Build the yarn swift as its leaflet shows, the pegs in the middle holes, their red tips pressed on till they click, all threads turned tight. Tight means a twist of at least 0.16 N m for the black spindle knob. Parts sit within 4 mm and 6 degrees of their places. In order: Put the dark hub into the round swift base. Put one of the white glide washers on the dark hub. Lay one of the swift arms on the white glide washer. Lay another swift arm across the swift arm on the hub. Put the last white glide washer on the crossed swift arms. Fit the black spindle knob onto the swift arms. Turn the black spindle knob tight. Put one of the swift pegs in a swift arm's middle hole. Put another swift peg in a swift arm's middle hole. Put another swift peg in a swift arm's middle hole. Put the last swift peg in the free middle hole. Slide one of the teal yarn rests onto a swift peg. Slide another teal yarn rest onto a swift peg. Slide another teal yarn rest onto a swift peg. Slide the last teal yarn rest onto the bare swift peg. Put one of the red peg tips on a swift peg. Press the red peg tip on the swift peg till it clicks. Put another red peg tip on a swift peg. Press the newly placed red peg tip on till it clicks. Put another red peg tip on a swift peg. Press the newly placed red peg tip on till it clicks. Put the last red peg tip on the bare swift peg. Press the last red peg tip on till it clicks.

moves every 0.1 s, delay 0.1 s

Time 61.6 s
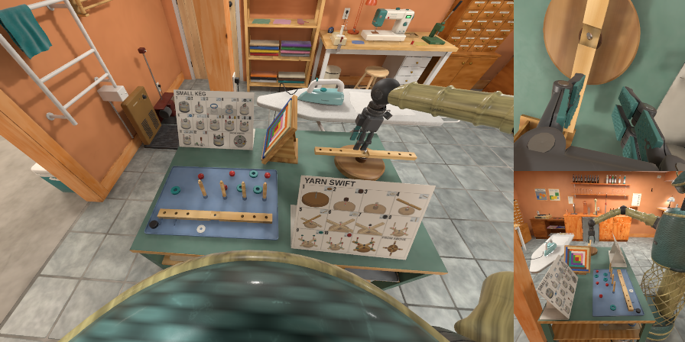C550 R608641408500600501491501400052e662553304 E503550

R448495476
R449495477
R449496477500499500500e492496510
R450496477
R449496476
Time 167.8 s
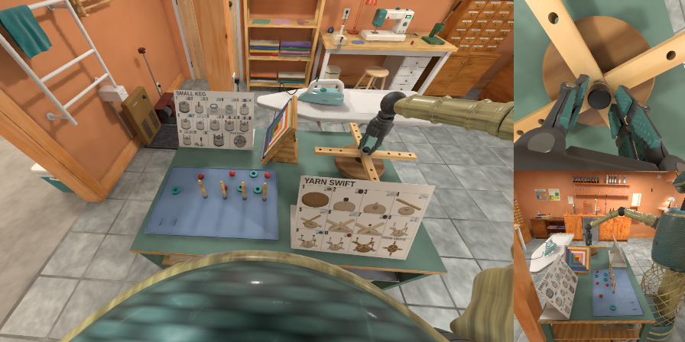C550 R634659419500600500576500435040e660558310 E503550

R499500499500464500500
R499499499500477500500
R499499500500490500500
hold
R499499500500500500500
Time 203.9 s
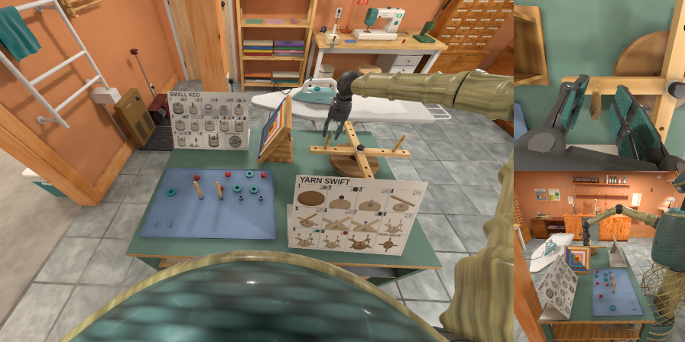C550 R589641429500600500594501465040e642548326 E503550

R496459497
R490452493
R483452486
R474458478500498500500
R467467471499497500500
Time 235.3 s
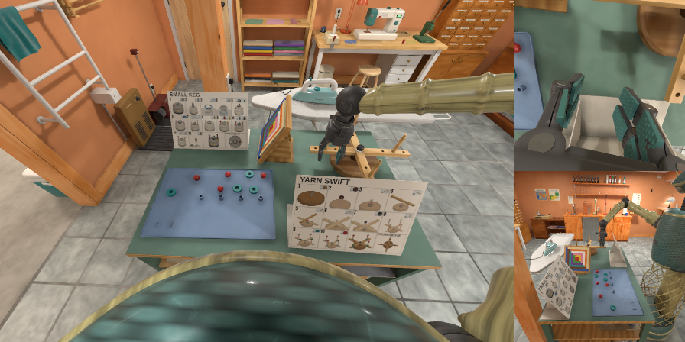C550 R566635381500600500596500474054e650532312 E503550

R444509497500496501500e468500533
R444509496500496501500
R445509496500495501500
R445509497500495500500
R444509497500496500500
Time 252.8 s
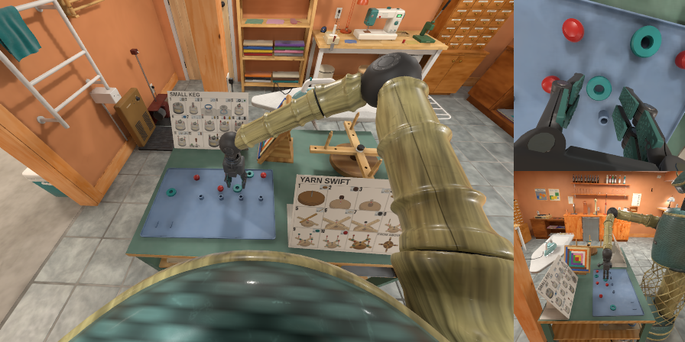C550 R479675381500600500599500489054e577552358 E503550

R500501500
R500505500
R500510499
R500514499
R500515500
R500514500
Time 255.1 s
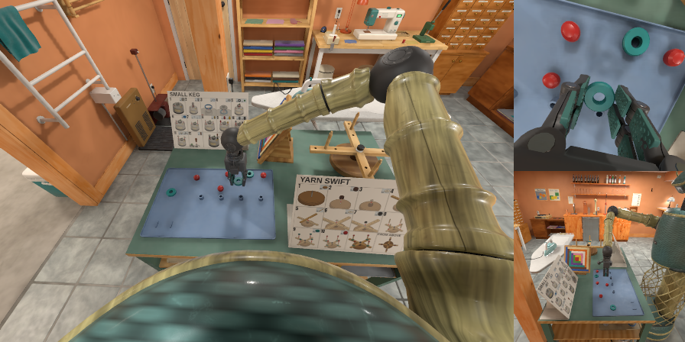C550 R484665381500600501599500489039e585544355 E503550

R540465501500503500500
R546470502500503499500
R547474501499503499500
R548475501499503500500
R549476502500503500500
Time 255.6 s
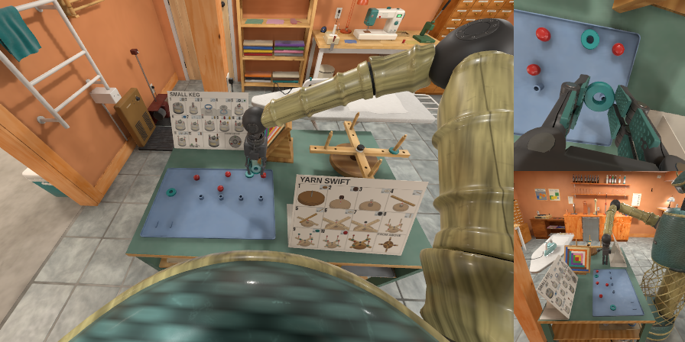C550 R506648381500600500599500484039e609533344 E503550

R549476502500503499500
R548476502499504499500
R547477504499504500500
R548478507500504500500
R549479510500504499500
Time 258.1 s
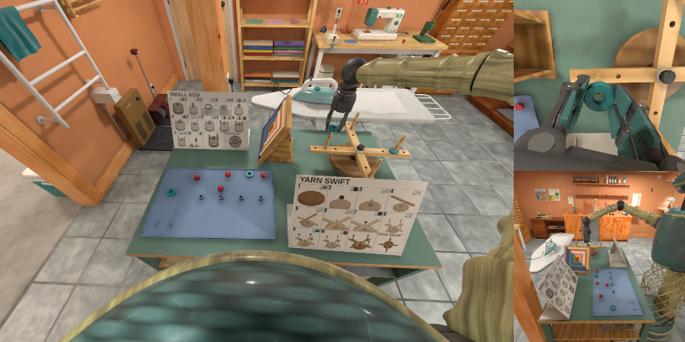C550 R588632426499600500593501463039e642539324 E503550

hold
hold
R499499499
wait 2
R499500500
hold
R499503500
R499508499
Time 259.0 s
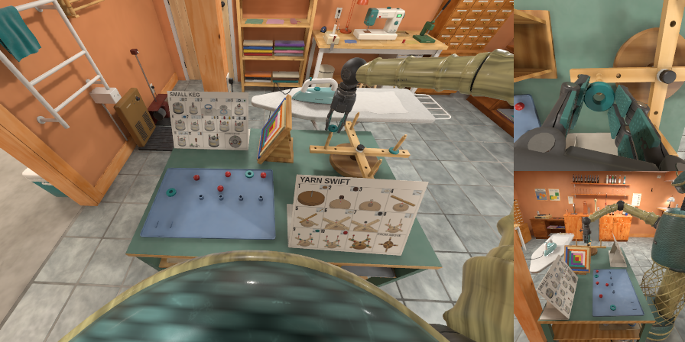C550 R588632426499600500593501463039e642539324 E503550

R499513499
R499516499
R499518500
R499520500
R499525500
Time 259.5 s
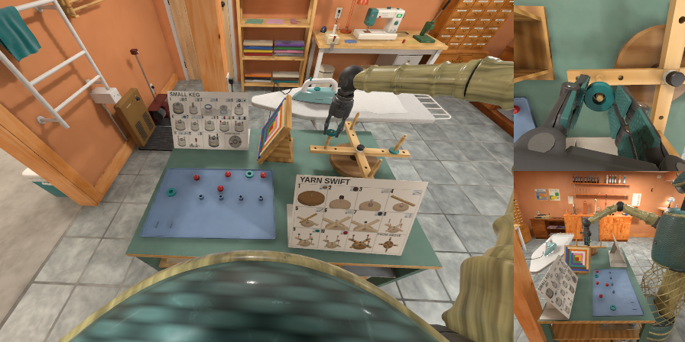C550 R587640426499600500593501463039e641543326 E503550

R499532499
R499535499
R499533500
R500526500
R500517500
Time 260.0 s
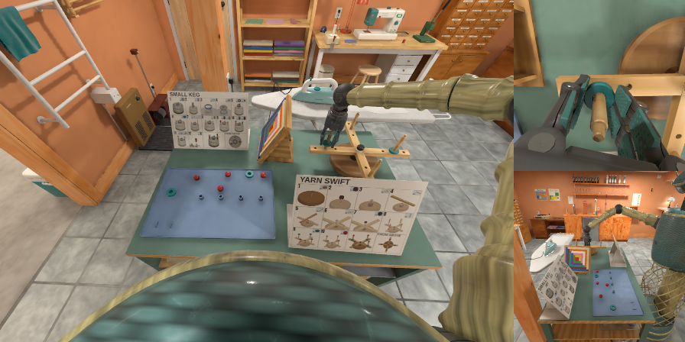C550 R587657426499600500593501463039e640551329 E503550

R499509499
R499503499
hold
hold
hold
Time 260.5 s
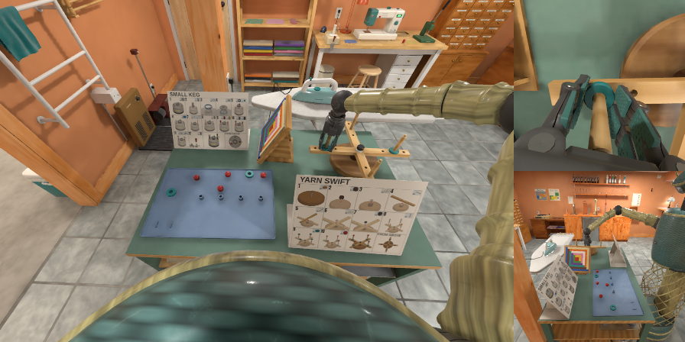C550 R587661426499600500593501463039e640552330 E503550

R499500500500500500515
hold
hold
hold
hold
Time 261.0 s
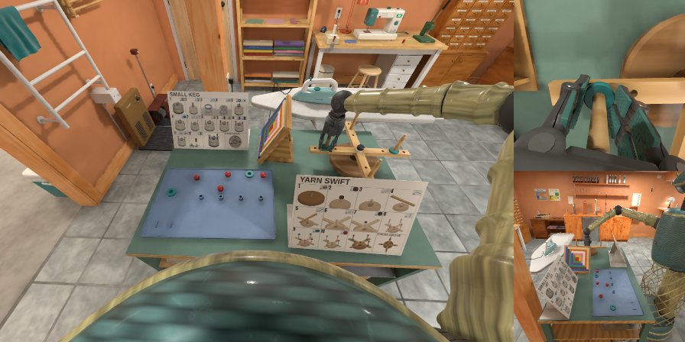C550 R587661426499600500593501463051e639552330 E503550

hold
hold
hold
R500492500
R499482499
R497470496
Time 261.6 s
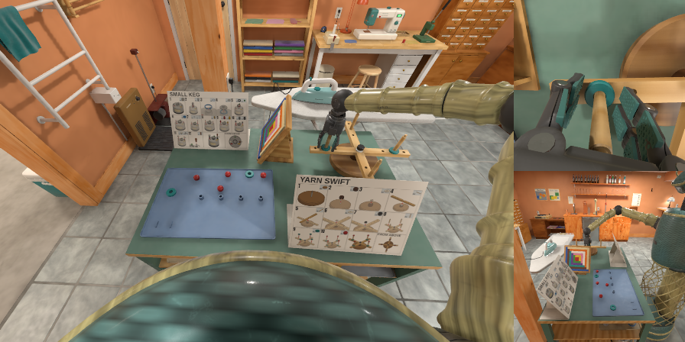C550 R587658426499600500593501463054e640551329 E503550

R494462491
R488458483500499499500
R482459475499498499500
R477465467499496500500
R472473461499495500500
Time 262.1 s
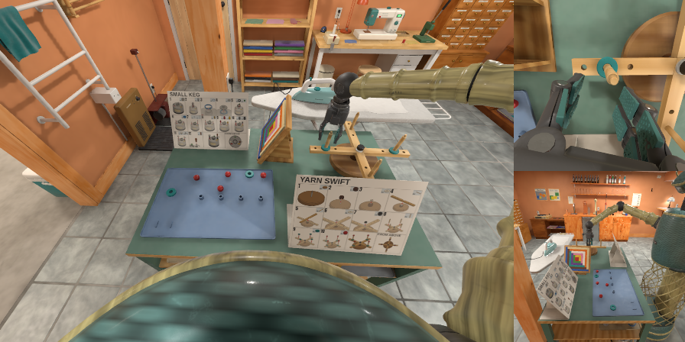C550 R580637415500600501594500465054e644539322 E503550

R468480459500495500500
R464484461500495500500
R459489465499495500500
R454493471499494500500
R449498479499494501500
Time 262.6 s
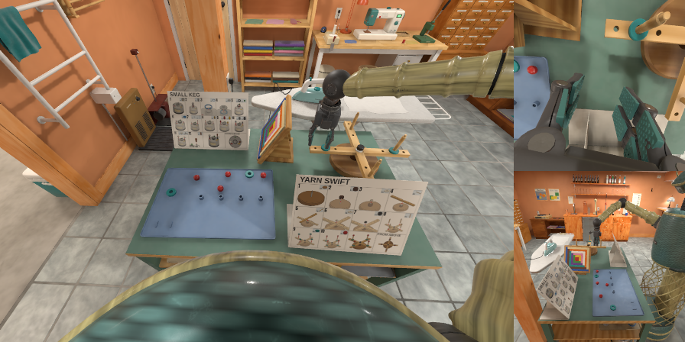C550 R560630396500600501597500475054e643531319 E503550

R446501487499494501500
R445505496499494500500
R445509502499494500500
R445512506500494500500
R447512509500494501500
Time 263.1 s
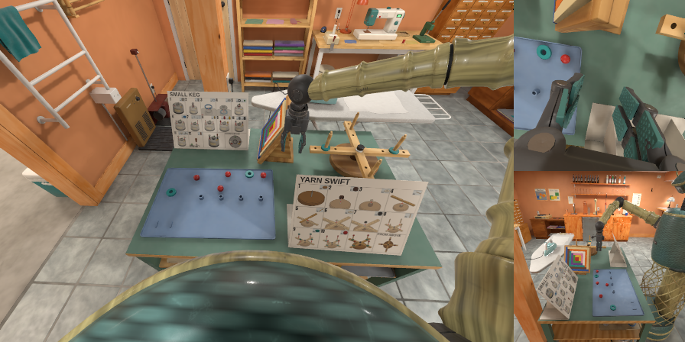C550 R531633394501600500599499486054e624530334 E503550

R447512509500495501500
R448512510500495500500
R448516510501495500500
R451520510501495501500
R458530508500496501500
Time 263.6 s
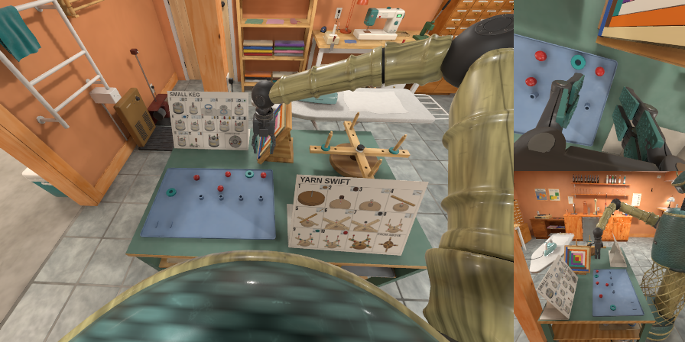C550 R504641400500600500600500495054e601536348 E503550

R467539506
R478547504501499500500
R488551502
R496548501
R500542500e492522506
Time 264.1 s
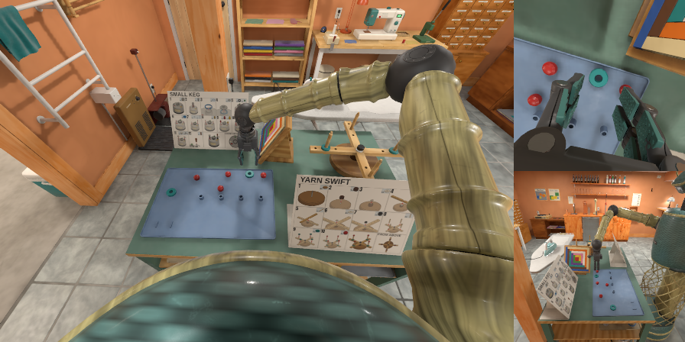C550 R492665402501600500600499498054e587550356 E503550

R502531500e495516504
R500520500e498510502
R500509500
hold
hold
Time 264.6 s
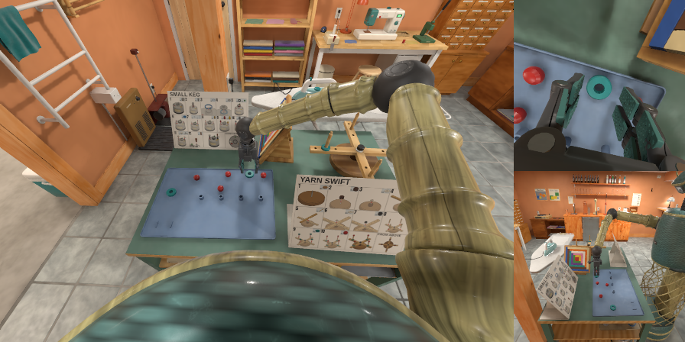C550 R493675402500600500600500497054e585555357 E503550

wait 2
R500505500
R500511500
R499515500
R499515501
R500514500
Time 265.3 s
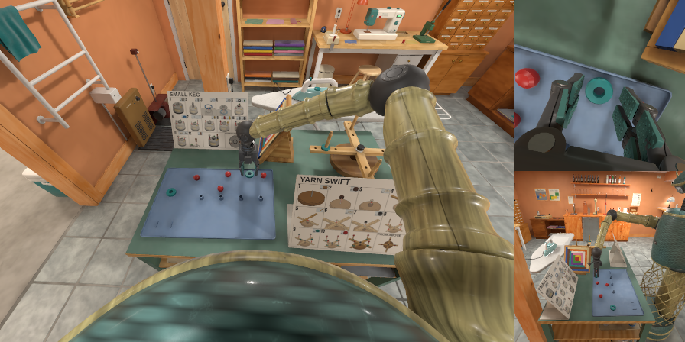C550 R492680402500600500600500497054e584559358 E503550

R500511500
R500506500
hold
hold
R500499500500500500478
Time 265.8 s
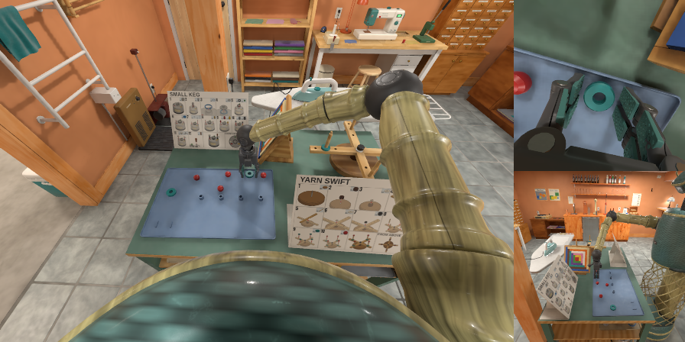C550 R492684402500600500600500497054e584561358 E503550

R500500500
hold
hold
hold
R500500500500500500491
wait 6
R501492500
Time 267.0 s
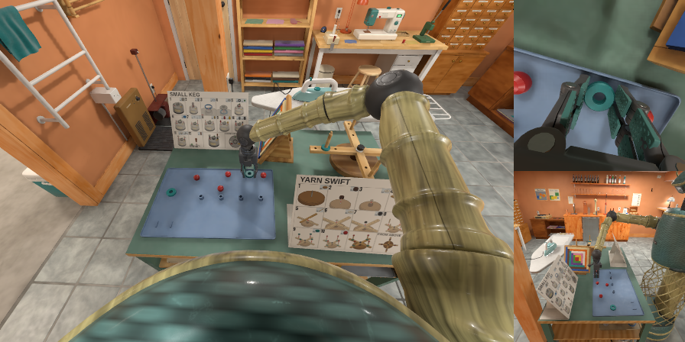C550 R492684402500600500600500497039e584561358 E503550

R501482500
R500469500
R500460499
R504451498
R511448496
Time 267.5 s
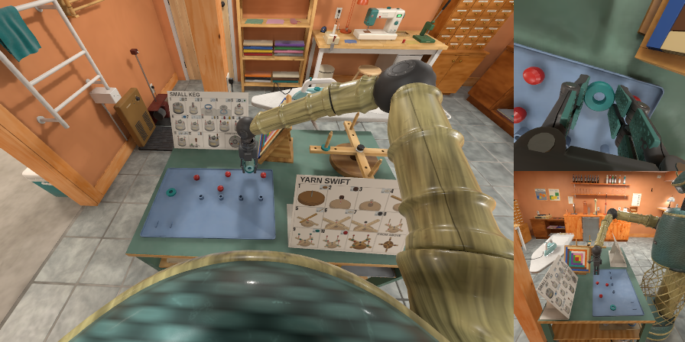C550 R493669402500600500600500497039e588550356 E503550

R521450493500502500500
R530455490499504500500
R539463487499506500500
R545471486499508500500
R548476485499508500500
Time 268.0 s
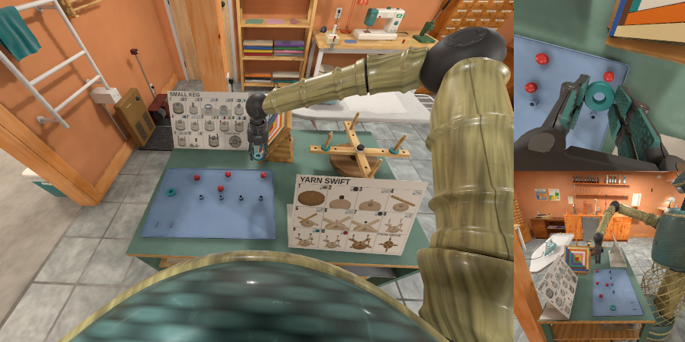C550 R508645397500600501600500491039e607535345 E503550

R550479487499508500500
R552480490500509499500e541485471
R552480493500510499500e540486469
R552480497499510500500e539490469
R553481501499510500500
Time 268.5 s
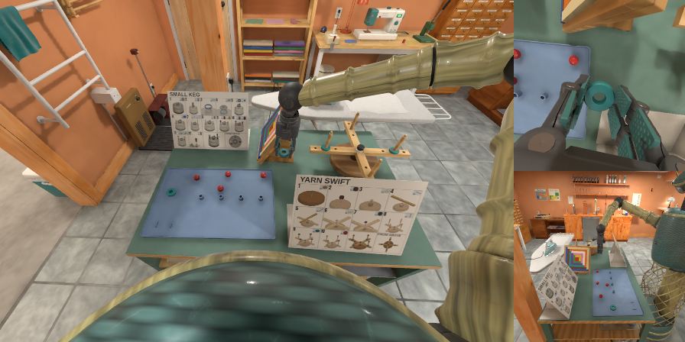C550 R535634391500600501597501474039e630528329 E503550

R553481506499510499500
R552483510500510499500
R552483515500510499500
R551484519500510499500
R549486523500510500500
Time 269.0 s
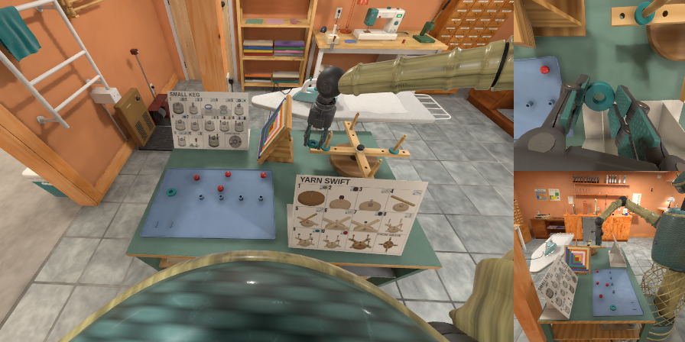C550 R563624396499600500590501457039e645527315 E503550

R547488527500510500500
R544488531500510499500
R542488534500510499500
R540490538500510499500
R538492540501510499500
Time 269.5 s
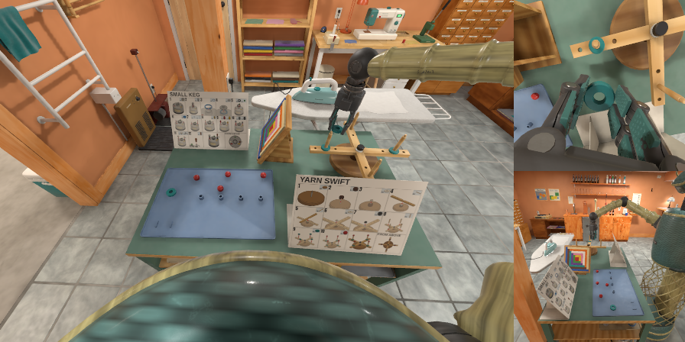C550 R588617412499600499581501441039e648530313 E503550

R536493541501509499500
R535493543501509499500
R534494543501509499500
R534493544501509499500
R534494544501509499500
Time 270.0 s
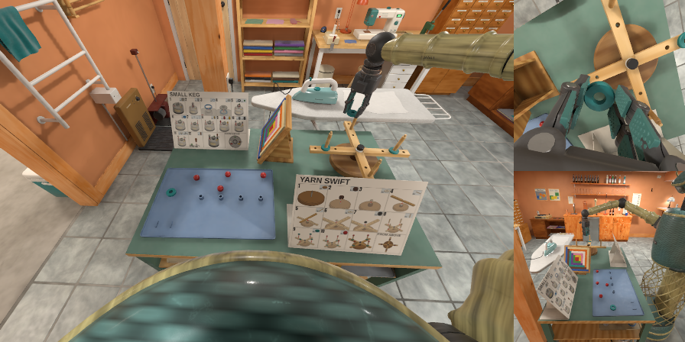C550 R608614434499600499569500428039e641534322 E503550

R533494544501509499500
R533498544501508499500
R532504544501507499500
R528517537501505499500
R521529529501503499500
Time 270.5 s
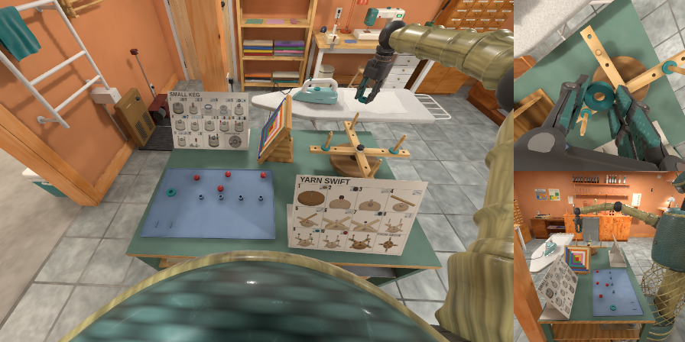C550 R627613457498600499558501418039e625547339 E503550

R513537519501502498500
R506539511
R501531504
R498521501
R499509500
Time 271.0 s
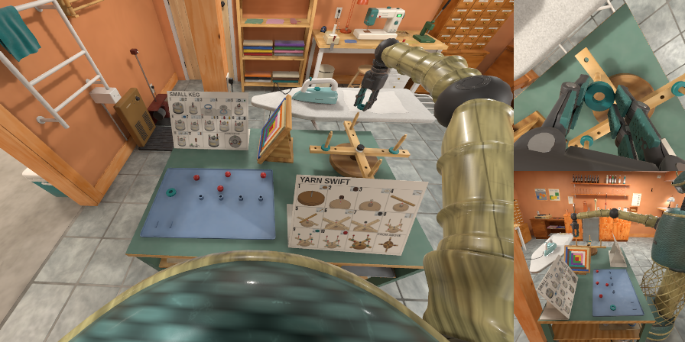C550 R632631464500600500556500417039e619560345 E503550

R499503499
hold
hold
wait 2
R498499500
hold
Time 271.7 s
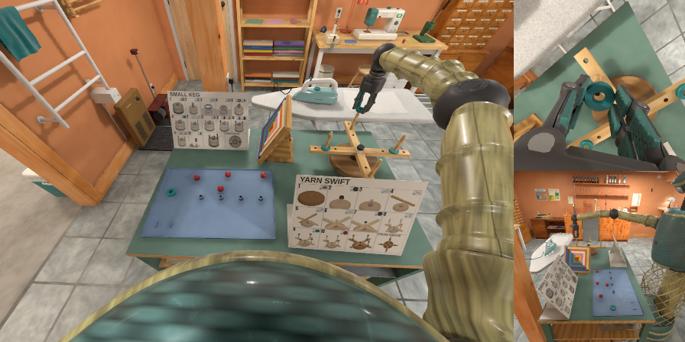C550 R632633464500600500556500417039e619560345 E503550

R498499499
R499499499
hold
hold
R498505500
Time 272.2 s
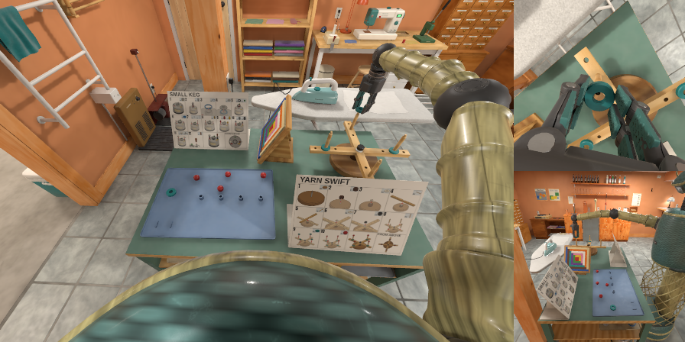C550 R632633464500600500556500417039e619560345 E503550

R498511501
R499515501
R499516500
R499518499
R499522499
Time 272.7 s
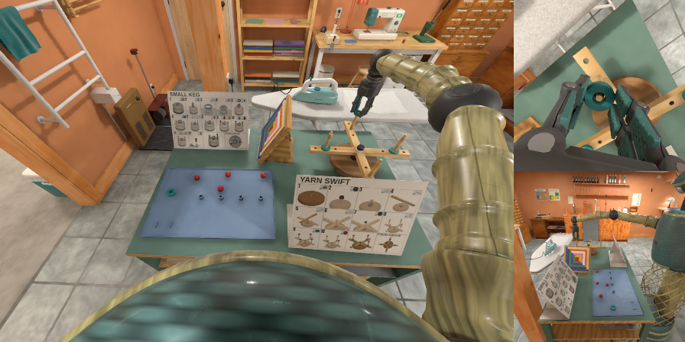C550 R631639464500600500556500417039e618564346 E503550

R499530500
R499534500
R500533500
R500527500
R499520500
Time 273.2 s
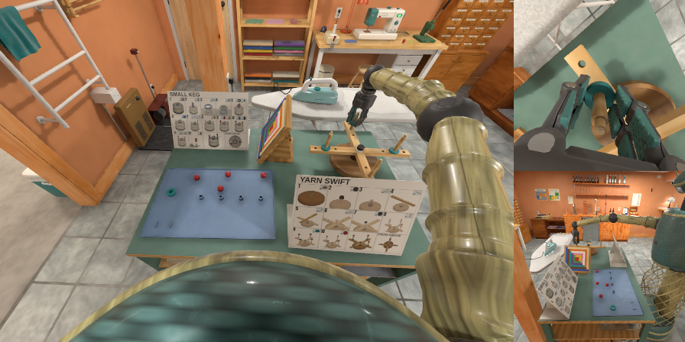C550 R632656464500600500556500417039e616574347 E503550

R498512500
R498506499
hold
R500499500
hold
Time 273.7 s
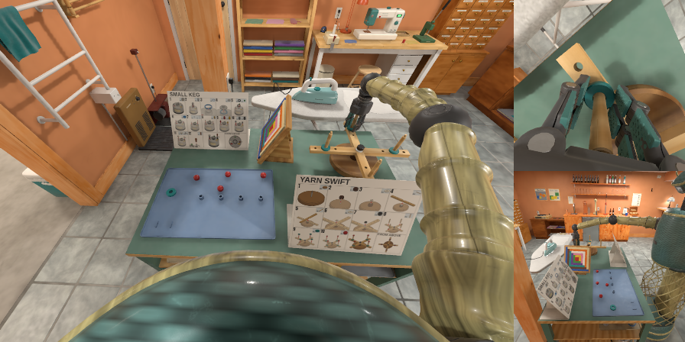C550 R631661464500600500556500417039e616576348 E503550

hold
R499499500500500500515
hold
hold
hold
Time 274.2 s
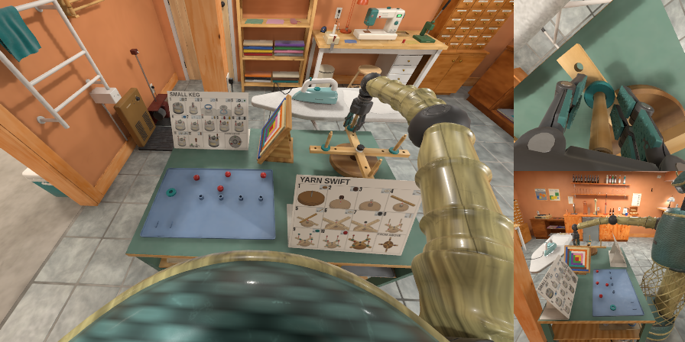C550 R631661464500600500556500417054e615577348 E503550

hold
hold
R499491499
R498482499
R496470498
R492462496e509469494
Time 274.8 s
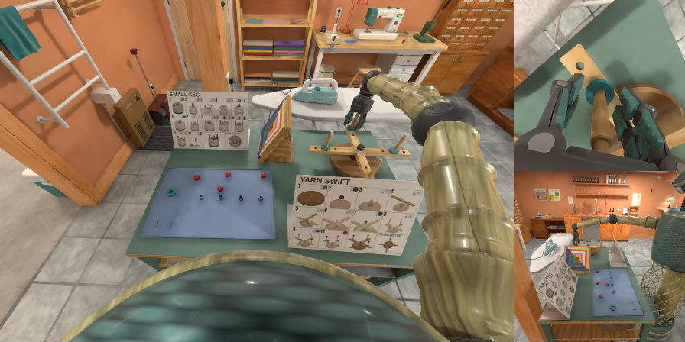C550 R631656464500600500556500417054e618572346 E503550

R485455494500499500500
R477454491500498500500
R468458487500497500500
R463463485500496501500
R458468484499495501500
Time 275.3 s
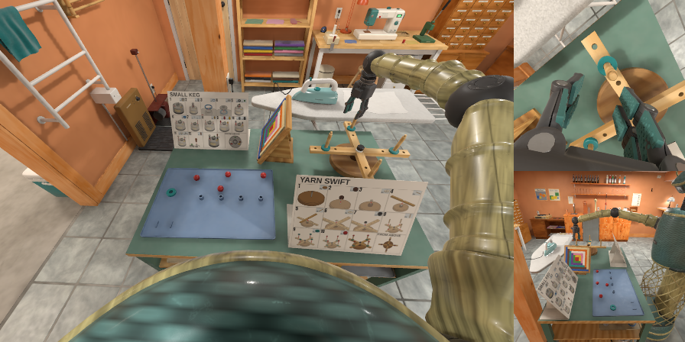C550 R619634459500600501558501419054e625552340 E503550

R456471483499495500500
R454473482499495500500
R454475481499495501500
R452476481499495501500
R452478482500495500500e494477496
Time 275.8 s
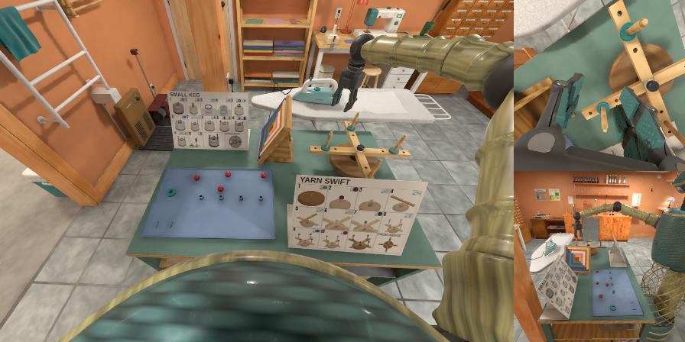C550 R596619450500600500566500425054e627538335 E503550

R450480482500495500500e492478497
R450482481499495501500e491482498
R450484480499494501500
R451487481499494500500
R450489481499494500500
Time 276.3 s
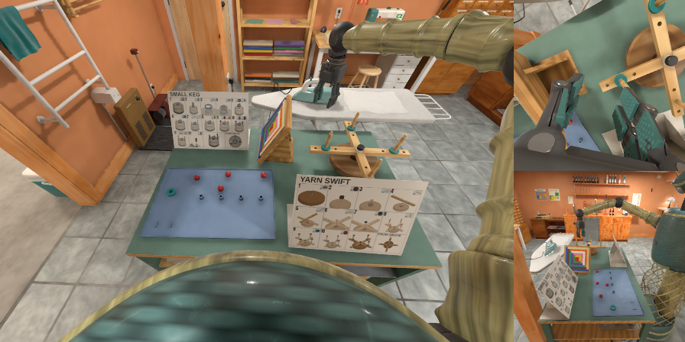C550 R570609440500600501573500432054e622527334 E503550

R448491481500494501500
R449493480500495501500
R448496480500494500500
R448498480500494500500
R448500480499494500500
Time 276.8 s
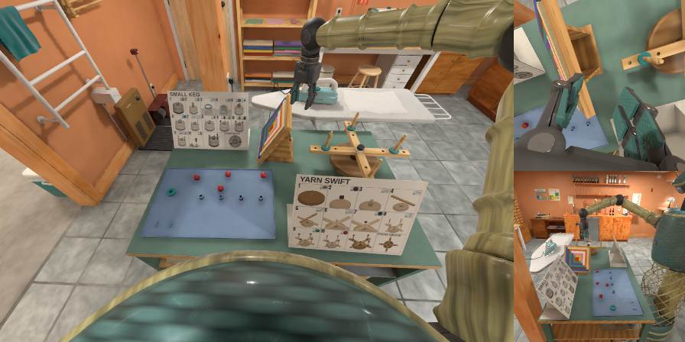C550 R542605430500600501580500440054e613522337 E503550

R450502480499494501500e477492508
R449504480500494501500e475493509
R449506480500494500500
R449509480500494500500
R450512481500494501500
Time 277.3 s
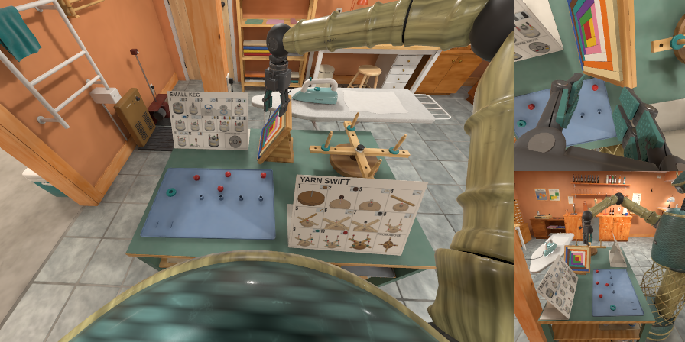C550 R515608419500600500586500449054e600519342 E503550

R451513481500494501500
R451515481500494500500
R450516480500494500500
R451518481500494500500e466504510
R453519481500494501500e465505510
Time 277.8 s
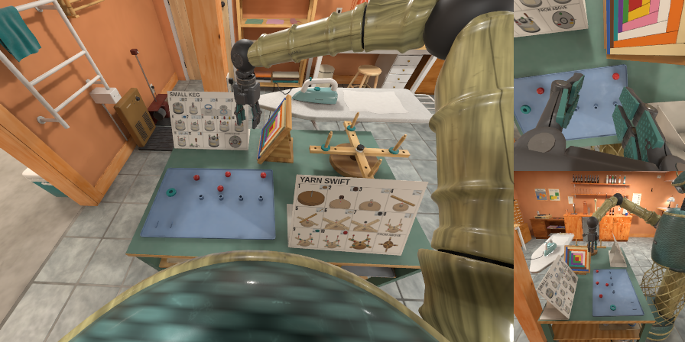C550 R488616409500600500591500459054e583521348 E503550

R453520481500494501500
R452520481500495501500
R452520482500495500500
R452519482500494500500
R453519481500494500500
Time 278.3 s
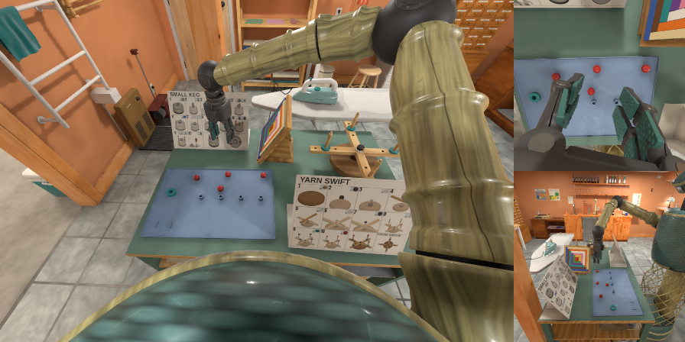C550 R462626399500600500595500469054e563527353 E503550

R453520481500495501500e459511504
R452519481500495501500
R452520481500495500500
R452520481501495500500
R453519481501495501500
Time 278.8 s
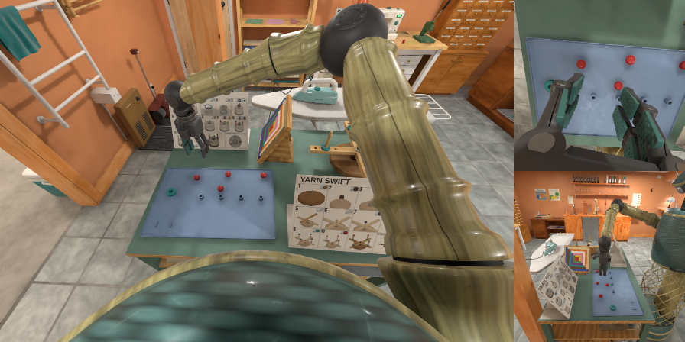C550 R437637389501600500598499478054e540535354 E503550

R453519481500495501500
R453521481500495500500e456518495
R455525482500495500500e456520494
R458530484501496501500
R466538486501497501500
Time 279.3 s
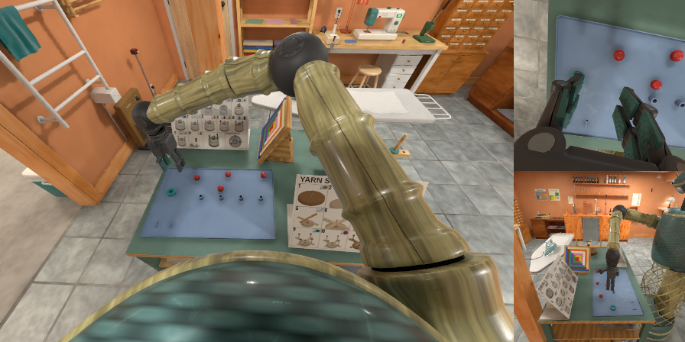C550 R412649379501600499599499487054e517546352 E503550

R475544490e477543500
R485544494e491549504
R493540497e499548505
R498531499e501534503
R500520499
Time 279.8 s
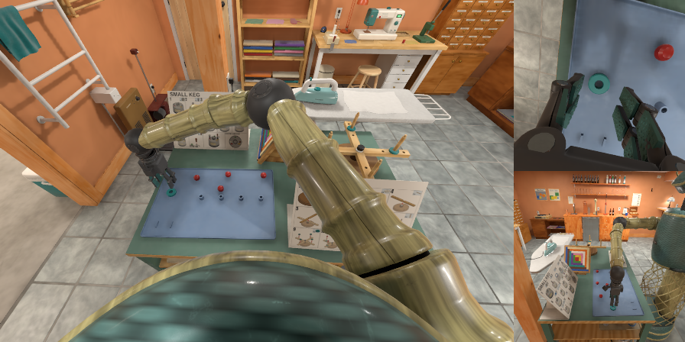C550 R402671375500600500599500489054e510568353 E503550

R501509500
hold
hold
hold
hold
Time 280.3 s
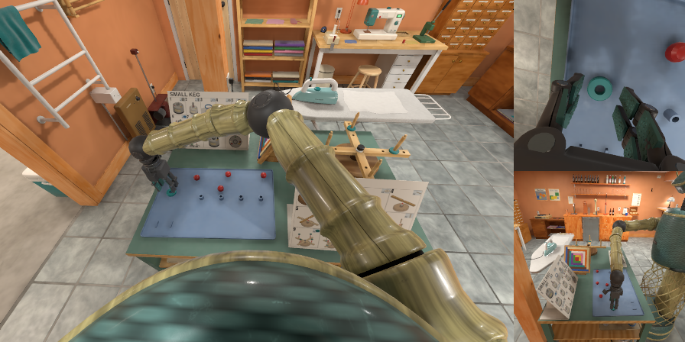C550 R402675375500600500599500489054e510570353 E503550

hold
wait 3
R501506500
R501511499
R501515499
R501516499
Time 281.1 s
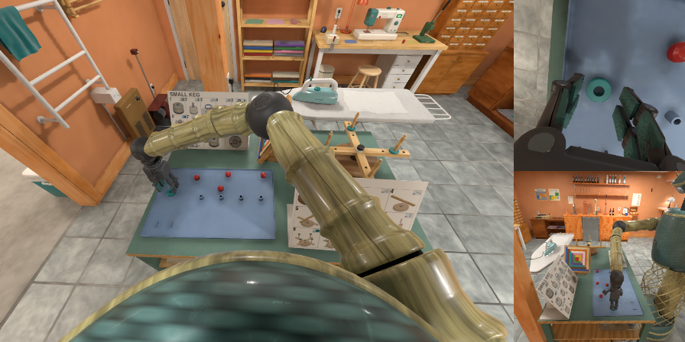C550 R402678375500600500599500489054e510573353 E503550

R500515499
R500511499e505524502
R500506500e507520502
hold
R500499500
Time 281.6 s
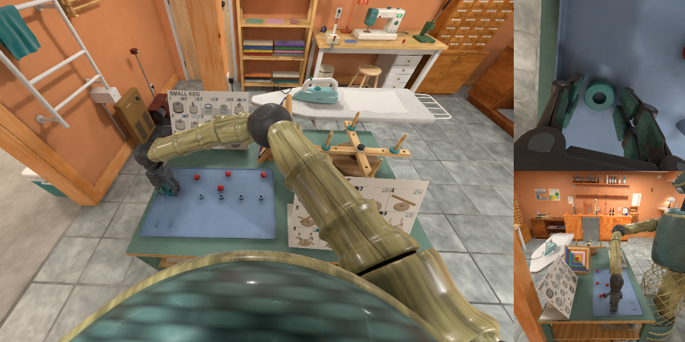C550 R402684375500600500599500489054e511580353 E503550

R500501498500499500478
hold
R501500501500500500500
hold
hold
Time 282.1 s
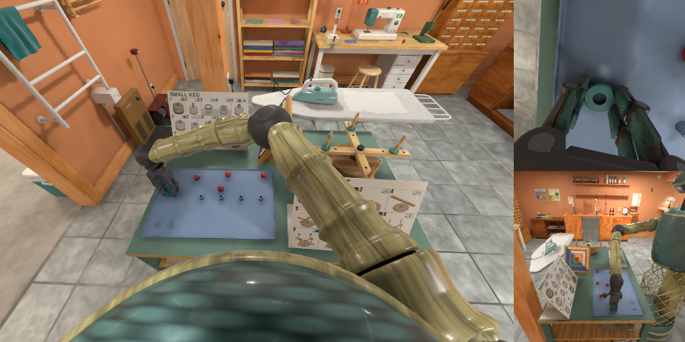C550 R402684375500600500599500490039e511580353 E503550

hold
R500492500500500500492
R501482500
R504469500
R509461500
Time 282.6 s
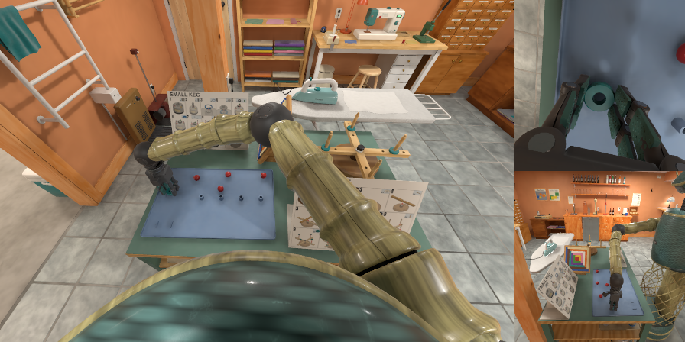C550 R403679375500600500599500490039e514575354 E503550

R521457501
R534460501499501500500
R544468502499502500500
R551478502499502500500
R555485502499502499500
